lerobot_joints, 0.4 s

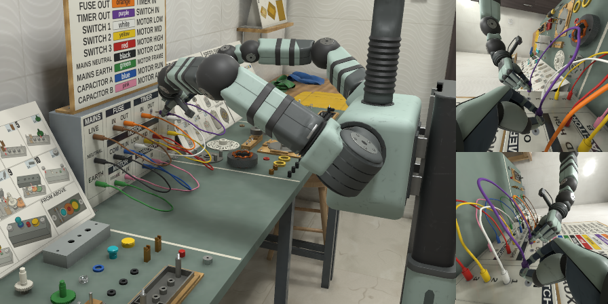R joints 126 48 50 75 11 -45 -122, 633 -227 192, 57 21 -80, -2 97 24, 2, tips 13 29 104, 13 50 106, 5 37 56, -8 35 49. L joints 121 5 55 69 5 -17 -93, 633 -122 186, 57 -22 -79, 2 97 -25, 2, tips 13 -29 105, 13 -49 106, 6 -37 56, -8 -35 50. Torso joints 658. Base. Camera -64 1183 566, 34 -88 -32, -93 -37 3
{"right_j1.pos": 126.3, "right_j2.pos": 47.7, "right_j3.pos": 49.5, "right_j4.pos": 75.2, "right_j5.pos": 11.3, "right_j6.pos": -45.2, "right_j7.pos": -121.5, "right_grip.pos": 2, "right_thumb_x.pos": 13.0, "right_thumb_y.pos": 29.5, "right_thumb_z.pos": 104.5, "right_index_x.pos": 13.1, "right_index_y.pos": 50.0, "right_index_z.pos": 106.0, "right_middle_x.pos": 5.1, "right_middle_y.pos": 37.3, "right_middle_z.pos": 55.7, "right_ring_x.pos": -8.2, "right_ring_y.pos": 35.4, "right_ring_z.pos": 49.1, "left_j1.pos": 120.8, "left_j2.pos": 4.7, "left_j3.pos": 55.0, "left_j4.pos": 69.0, "left_j5.pos": 5.2, "left_j6.pos": -16.7, "left_j7.pos": -92.6, "left_grip.pos": 2, "left_thumb_x.pos": 12.7, "left_thumb_y.pos": -29.1, "left_thumb_z.pos": 104.9, "left_index_x.pos": 13.0, "left_index_y.pos": -49.5, "left_index_z.pos": 106.4, "left_middle_x.pos": 5.8, "left_middle_y.pos": -37.1, "left_middle_z.pos": 55.7, "left_ring_x.pos": -8.4, "left_ring_y.pos": -34.8, "left_ring_z.pos": 49.6, "t1.pos": 658.3, "forward.pos": 0.0, "left.pos": 0.0, "turn_left.pos": 0.0}

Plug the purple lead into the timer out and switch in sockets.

{"right_j1.pos": 124.4, "right_j2.pos": 46.0, "right_j3.pos": 50.0, "right_j4.pos": 71.7, "right_j5.pos": 10.0, "right_j6.pos": -46.3, "right_j7.pos": -121.4, "right_grip.pos": 0, "right_thumb_x.pos": 14.0, "right_thumb_y.pos": 35.7, "right_thumb_z.pos": 102.5, "right_index_x.pos": 14.1, "right_index_y.pos": 43.4, "right_index_z.pos": 104.0, "right_middle_x.pos": 5.1, "right_middle_y.pos": 37.3, "right_middle_z.pos": 55.0, "right_ring_x.pos": -8.2, "right_ring_y.pos": 35.4, "right_ring_z.pos": 49.2, "left_j1.pos": 120.1, "left_j2.pos": 3.4, "left_j3.pos": 54.6, "left_j4.pos": 66.1, "left_j5.pos": 5.4, "left_j6.pos": -17.0, "left_j7.pos": -92.3, "left_grip.pos": 0, "left_thumb_x.pos": 13.7, "left_thumb_y.pos": -37.1, "left_thumb_z.pos": 102.8, "left_index_x.pos": 14.2, "left_index_y.pos": -42.6, "left_index_z.pos": 104.1, "left_middle_x.pos": 5.8, "left_middle_y.pos": -37.1, "left_middle_z.pos": 55.8, "left_ring_x.pos": -8.9, "left_ring_y.pos": -34.8, "left_ring_z.pos": 49.0, "t1.pos": 658.3, "forward.pos": 0.1, "left.pos": 0.0, "turn_left.pos": 0.0}
